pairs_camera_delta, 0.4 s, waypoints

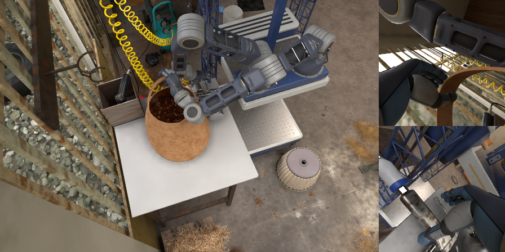R 56 -236 1506, 7 46 88, 91 -40 14, 81, tips 12 -8 104, 18 86 105, 3 86 105, -10 87 102. L -97 -201 1153, -58 -32 75, 17 85 50, 29, tips 13 -19 104, 18 -60 105, 4 -61 105, -10 -60 102. Camera 1256, -7 -47 -88

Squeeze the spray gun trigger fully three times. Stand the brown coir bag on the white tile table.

R: position x=+1 y=+7 z=+13 rotation rx=+0.0 ry=-0.1 rz=+0.1 thumb thumb_x=+0 thumb_y=+0 thumb_z=+0 index index_x=+0 index_y=+1 index_z=+0 middle middle_x=+0 middle_y=+0 middle_z=+0 ring ring_x=+0 ring_y=+0 ring_z=+0 | L: position x=-1 y=+0 z=+2 rotation rx=+0.0 ry=+0.0 rz=+0.0 grip=-10 thumb thumb_x=+0 thumb_y=-4 thumb_z=+0 index index_x=+0 index_y=+6 index_z=+0 middle middle_x=+0 middle_y=+8 middle_z=+0 ring ring_x=+0 ring_y=+9 ring_z=+0
